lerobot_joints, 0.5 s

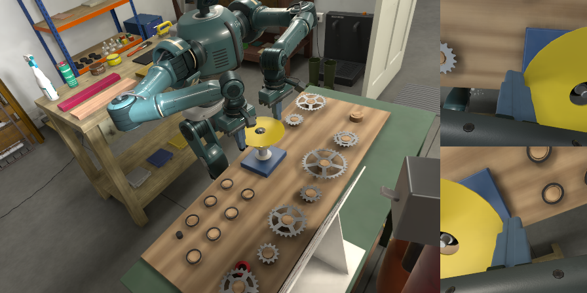R joints 101 70 -94 118 -84 94 -122, 387 -305 155, 1 0 -100, -17 -99 0, 0. L joints 101 -9 -94 73 -79 88 -107, 411 -133 155, 1 1 -100, -16 -99 -1, 0. Torso joints 442. Base. Camera 878 -834 774, -57 51 -65, 76 63 -17
{"right_j1.pos": 101.1, "right_j2.pos": 70.2, "right_j3.pos": -93.8, "right_j4.pos": 118.5, "right_j5.pos": -84.2, "right_j6.pos": 93.8, "right_j7.pos": -121.9, "right_grip.pos": 0, "left_j1.pos": 100.7, "left_j2.pos": -9.2, "left_j3.pos": -94.2, "left_j4.pos": 73.3, "left_j5.pos": -78.7, "left_j6.pos": 87.7, "left_j7.pos": -107.1, "left_grip.pos": 0, "t1.pos": 442.2, "forward.pos": 0.0, "left.pos": 0.0, "turn_left.pos": 0.0}

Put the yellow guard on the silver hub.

{"right_j1.pos": 98.5, "right_j2.pos": 70.0, "right_j3.pos": -94.8, "right_j4.pos": 118.6, "right_j5.pos": -86.3, "right_j6.pos": 90.7, "right_j7.pos": -121.8, "right_grip.pos": 0, "left_j1.pos": 98.6, "left_j2.pos": -9.5, "left_j3.pos": -95.6, "left_j4.pos": 73.3, "left_j5.pos": -80.2, "left_j6.pos": 85.5, "left_j7.pos": -107.2, "left_grip.pos": 0, "t1.pos": 442.2, "forward.pos": 0.0, "left.pos": 0.0, "turn_left.pos": 0.0}
